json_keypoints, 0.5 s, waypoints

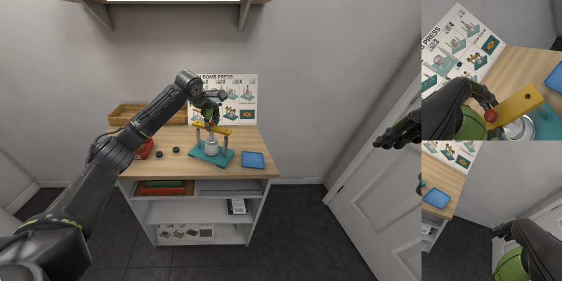R 390 -233 303, 0 0 -100, 100 0 0, 96, tips 15 -12 123, 21 106 124, 4 106 125, -13 107 122, -28 104 102. L 627 190 162, 0 -3 -100, -99 17 0, 29, tips 15 -24 124, 24 -68 125, 6 -68 125, -10 -43 56, -22 -42 51. Camera 106 26 495, 76 24 -60, 30 -95 0
{"right": {"points": [390.3, -233.1, 422.9, 332.3, -232.8, 302.9, 448.3, -232.7, 302.9], "thumb": [15.0, -12.0, 123.1], "index": [21.1, 105.6, 124.2], "middle": [4.0, 106.2, 125.3], "ring": [-12.5, 106.7, 121.6], "little": [-28.1, 104.4, 102.2]}, "left": {"points": [627.6, 193.7, 281.6, 603.0, 194.3, 161.6, 651.2, 186.1, 161.7], "thumb": [14.8, -24.1, 123.9], "index": [23.7, -67.8, 125.4], "middle": [6.4, -68.1, 124.7], "ring": [-10.1, -43.3, 55.8], "little": [-22.0, -42.2, 51.0]}}

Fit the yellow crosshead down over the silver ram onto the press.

{"right": {"points": [390.1, -233.2, 423.0, 332.1, -232.7, 303.0, 448.1, -232.7, 303.0]}, "left": {"points": [627.3, 194.1, 281.4, 610.1, 193.4, 161.4, 643.7, 187.7, 161.5], "thumb": [17.1, -42.8, 118.8], "index": [22.5, -58.1, 123.0], "middle": [6.0, -59.7, 121.8], "ring": [-10.2, -43.6, 55.6], "little": [-21.6, -42.2, 51.2]}}
